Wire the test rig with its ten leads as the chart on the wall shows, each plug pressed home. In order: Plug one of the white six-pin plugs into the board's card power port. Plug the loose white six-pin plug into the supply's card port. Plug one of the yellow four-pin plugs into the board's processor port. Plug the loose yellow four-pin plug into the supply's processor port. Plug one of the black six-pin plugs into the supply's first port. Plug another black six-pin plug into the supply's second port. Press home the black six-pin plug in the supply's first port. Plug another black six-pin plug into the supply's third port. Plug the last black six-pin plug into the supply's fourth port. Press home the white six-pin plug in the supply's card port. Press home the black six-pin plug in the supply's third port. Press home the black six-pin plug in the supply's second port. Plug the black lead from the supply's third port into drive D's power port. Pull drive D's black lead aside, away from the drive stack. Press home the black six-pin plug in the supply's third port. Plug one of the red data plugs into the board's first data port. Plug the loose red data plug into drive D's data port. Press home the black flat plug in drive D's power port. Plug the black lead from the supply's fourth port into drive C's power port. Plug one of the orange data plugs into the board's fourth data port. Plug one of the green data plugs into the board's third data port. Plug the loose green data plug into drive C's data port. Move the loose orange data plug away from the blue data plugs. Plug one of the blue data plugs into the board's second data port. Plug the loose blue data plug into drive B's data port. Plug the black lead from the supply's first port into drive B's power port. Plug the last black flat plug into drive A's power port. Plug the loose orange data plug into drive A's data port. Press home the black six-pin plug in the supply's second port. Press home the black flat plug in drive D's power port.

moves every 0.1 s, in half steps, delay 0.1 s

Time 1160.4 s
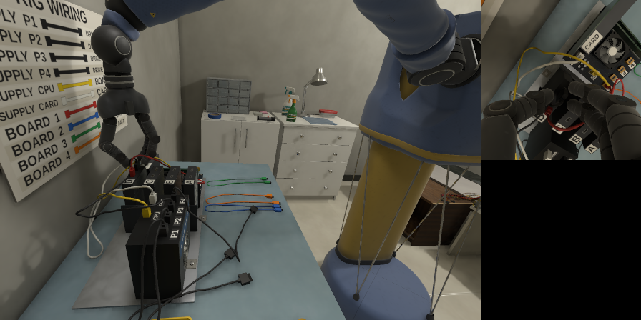C524 R430561385505600500574496567020t500478677i515521678m485521678e535442378

R501496501
hold
Rt500504500i500496500m500495500
Rt500505500i500495500
Rt500505500i500495500m500494500
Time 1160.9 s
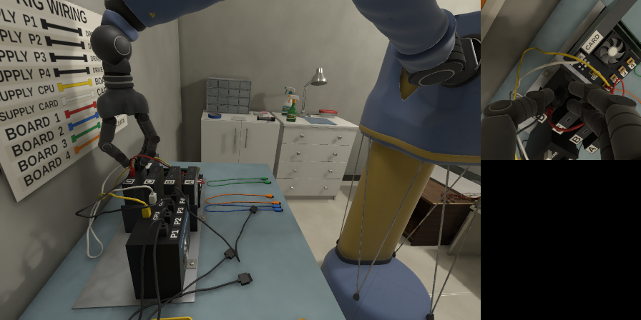C524 R430561385505600500574496567019t500479677i515520678m485520678e535442378

Rt500505500i500495500m500494500
Rt500505500i500495500m500494500
Rt500505500i500495500m500494500
Rt500505500i500495500m500499499
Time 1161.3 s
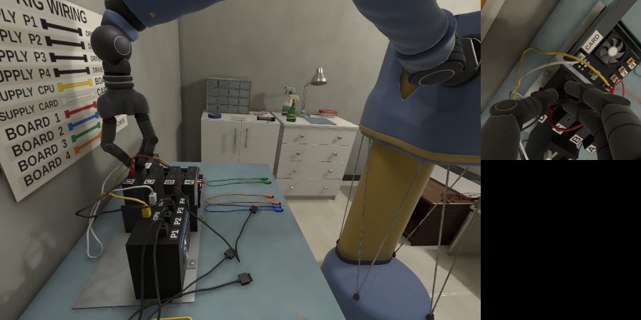C524 R430561385505600500574496567006t500485677i515514678m485513679e535442378

Rt500505500i500495500
Rt500506500i500495500m500501499
Rt500500499i500495500
Rt500502499i500498500
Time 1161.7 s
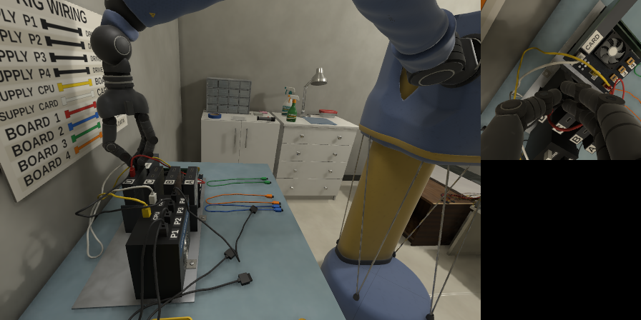C524 R430561385505600500574496567000t500490677i515508678m485513678e535442378

Rt500507497i500496498m500494498
Rt500512496i500494497m500491497
Rt500513494i500492496m500489496
R503500503t500513494i500492496m500489496
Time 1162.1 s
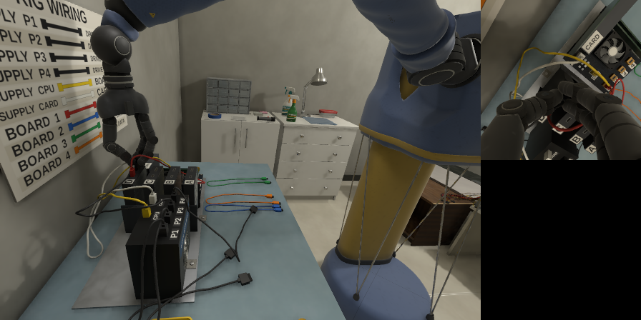C524 R430561385505600500574496567000t500492676i515505678m485513678e535442378

R504502504t500513494i500492496m500488496
R503504506t500514493i500491496m500487495
R501506507t500517491i500488494m500485494
R501508507t500520489i500486493m500482492
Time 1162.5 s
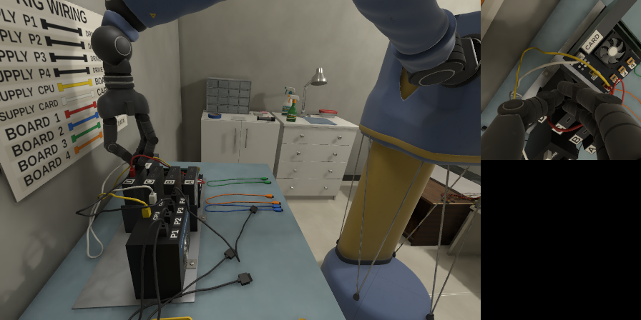C524 R430561385505600500574496567000t500493676i515504677m485513678e535442378

R500508506t500522487i500484492m500480491
R501510504t500525486i500483491m500478490
R503510506t500527484i500481490m500476489
R503508506
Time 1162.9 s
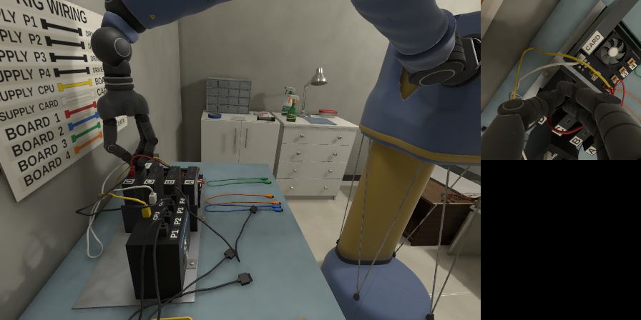C524 R430562386505600500574496567000t500494675i515503677m485513678e534443379

hold
hold
R503510506
R503512506
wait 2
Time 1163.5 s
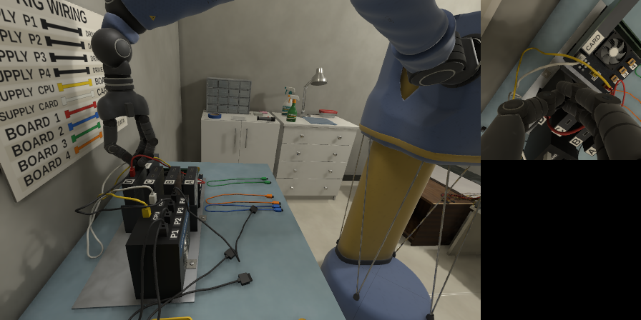C524 R430562386505600500574496567000t500495675i515502676m485513678e534443379

R503508506t500523486i500485491m500479490
R503506506t500508494i500498496m500490495
R503504506t500490500i500513501m500503499
R503500506t500484502i500517502m500508501
R504490504t500483503m500509502
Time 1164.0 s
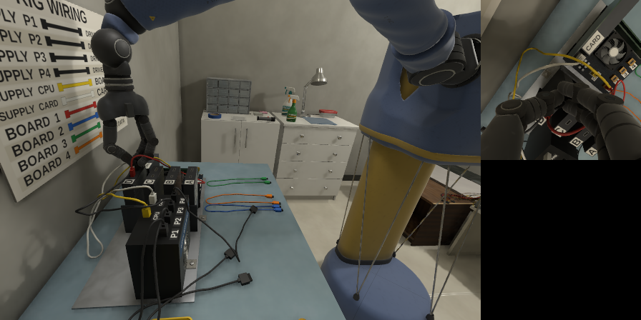C524 R430562386505600500574496567000t500492674i515505675m485513676e534443379

R504478501
R504466501t500497500m500502500
R506458503
R508450503
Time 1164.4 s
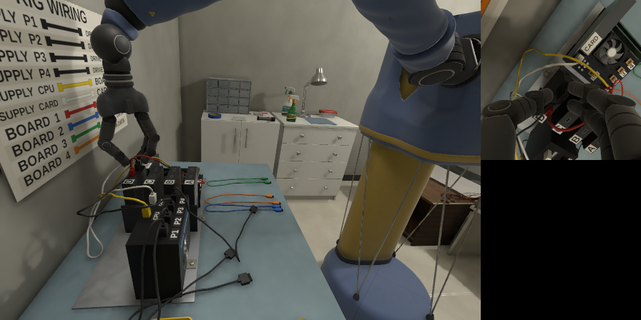C524 R430559386505600500574496567021t500477677i515520678m485521678e535441379

R511446503t500501500
R508462503
hold
hold
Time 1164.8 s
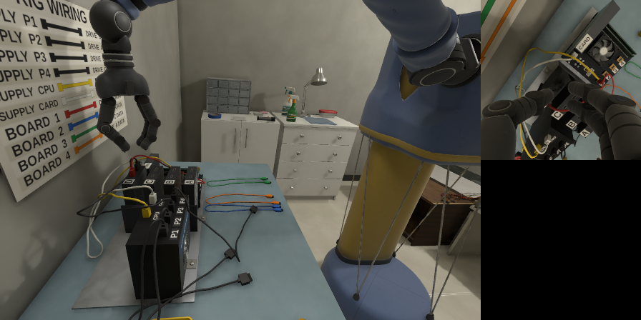C524 R431549386504600500574497567020t500478676i515520678m485521678e537436378

hold
hold
hold
hold
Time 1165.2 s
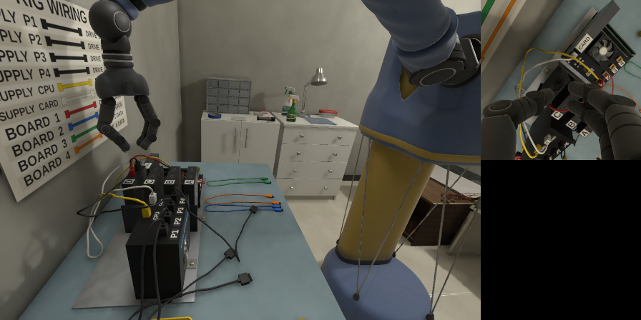C524 R431550386505600500574496567020t500478676i515520678m485521678e537436379

hold
R503496503
hold
hold
R530472505500498500500e510482496
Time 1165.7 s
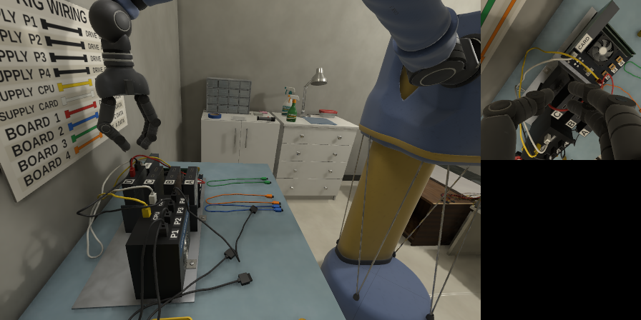C524 R431550386505600500574496567020t500478676i515520678m485521678e537436379

R555450508500494500500e536450482
R576452507500484503500e550456457
R583476508503474503500e553484437
R581498508503466503500e549508430
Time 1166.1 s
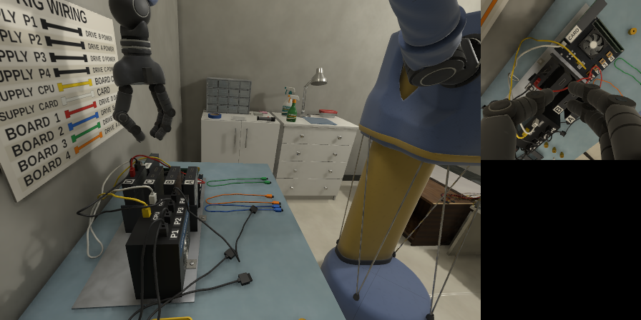C524 R443542387503600500569498573020t500478676i515520678m485521678e546426371

R575510508501464501500e542520434
R572512508501464501500
R573508507501464501500
R578506508501466501500
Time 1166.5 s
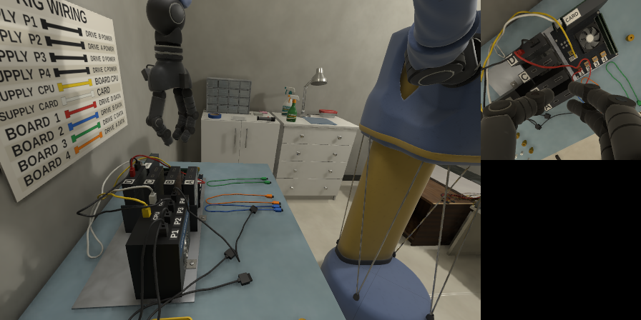C524 R459545388500600502547498588020t500478676i515520678m485521678e559427355

R576506507500466503500e544504460
R575508505500464503500e543486472
R575510508500464503500e540498469
R575508508500464503500e540510464
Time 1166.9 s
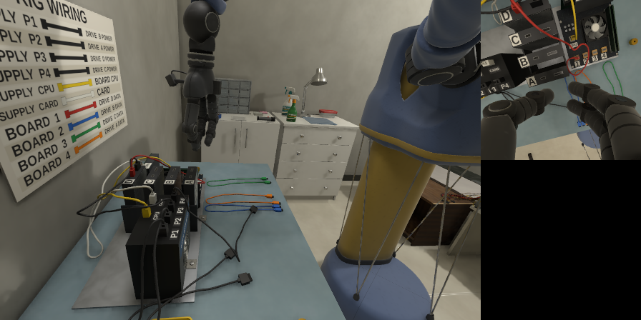C524 R475547389497600501522500598020t500478676i515520678m485521678e571427344

R573510507501466501500
R573508507501466501500
R569508508499468501500
R545504506499480501500
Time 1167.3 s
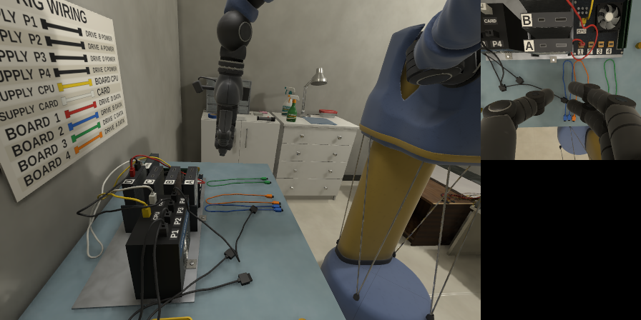C524 R491550390494600500496500600020t500478676i515520678m485521678e582429335

R516500504500492500500
hold
hold
hold
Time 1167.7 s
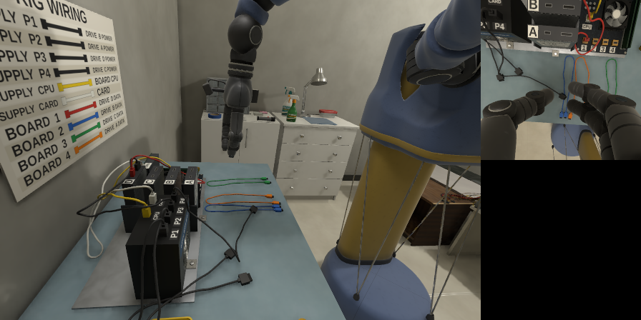C524 R494550391494600499489500599020t500478676i515520678m485521678e585430333

hold
Rt500497502i500504502m500503502
R503496503t500480506i500520505m500520505
Rt500455506i500545505m500541505
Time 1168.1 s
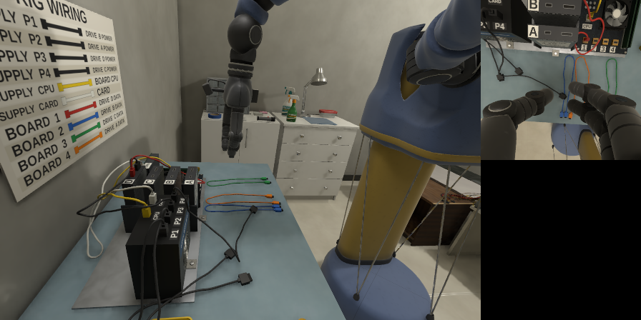C524 R494550390494600500489500599025t500476678i515523679m485523679e585430333

Rt500444500i500554500m500559499
Rt500454495i500548495
Ri500529494m500530494
Rt500486495i500514496
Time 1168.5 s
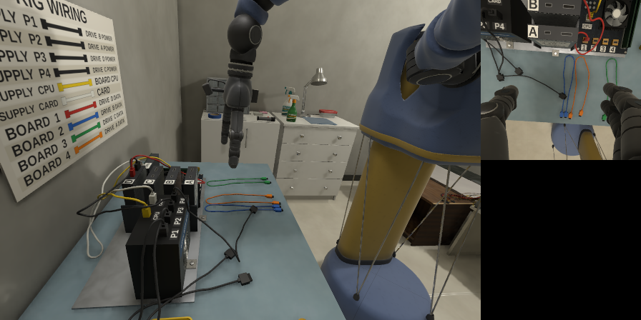C524 R494550390494600500489500599143t500416680i515582681m485582681e585430333

hold
hold
R516532504500488500500t500508500i500492500m500492500
R530568507500478500500t500513501i500488500m500488500
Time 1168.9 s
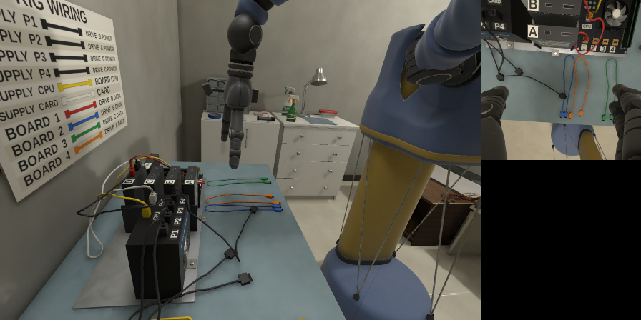C524 R495551390494600499488500599152t500407676i515590678m485590678e585430333

R534584509500474500500t500512500i500489499m500489499
R534582509500472500500t500509499i500490499m500490499
R534580509500472500500t500507500i500489500m500489500
R534580509500472500500t500506500i500488500m500488500e482554493
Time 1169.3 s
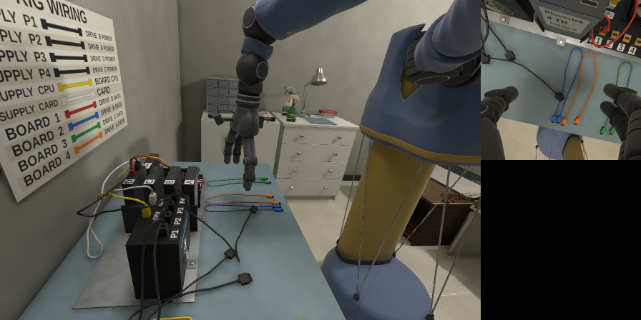C524 R501569392495600499468500595128t500423677i515574678m485574678e584441329

R534580509499474501500t500506500i500488500m500488500
R534580509499474501500t500507500i500488500m500488500
R534580509500472500500t500508500i500488500m500488500
R530574507500474500500t500508500i500488500m500488500
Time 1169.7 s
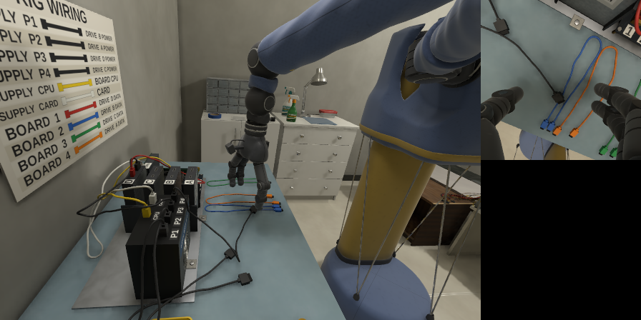C524 R508588393495600497450500586105t500431677i515559678m485559678e581452327

R520546506500486500500t500509500i500488497m500488498
Rt500509500i500488492m500488492
Rt500510500i500487486m500488487
Rt500510500i500488486m500488485
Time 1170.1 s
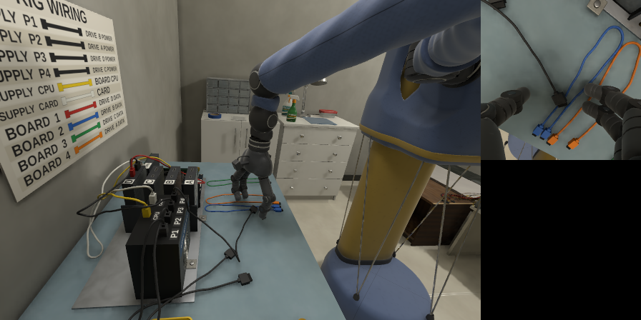C524 R512596394496600497442500581077t500442677i515542672m485542673e580460325

Rt500510498i500490491m500489490
Rt500511490i500497496m500497495
R500498500t500512485i500498499m500498499
R500498500t500512485i500498499m500498500
